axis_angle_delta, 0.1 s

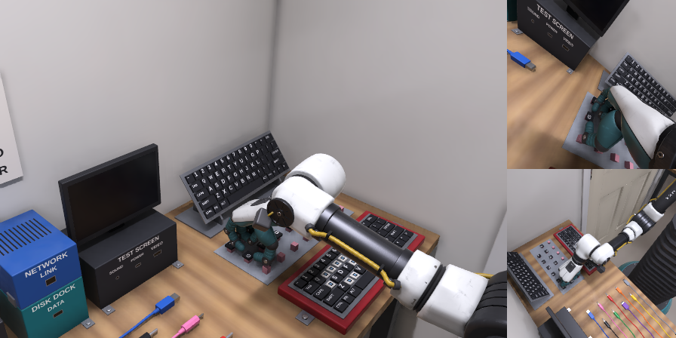R 552 -322 811, 0 0 -100, 100 -9 0, 12, tips 17 28 106, 17 66 108, 6 43 74, -10 40 66, -21 39 59. Base. Camera 202 226 1360, 47 -73 -49, -82 -56 5

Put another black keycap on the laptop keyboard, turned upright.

position: 0.1 -0.1 0.0; gripper: 0.6; thumb: 0.0 0.4 0.0; index: 0.1 -0.5 0.0; middle: 0.0 0.0 0.0; little: 0.0 0.0 0.0
base: 0.0 0.0 0.0
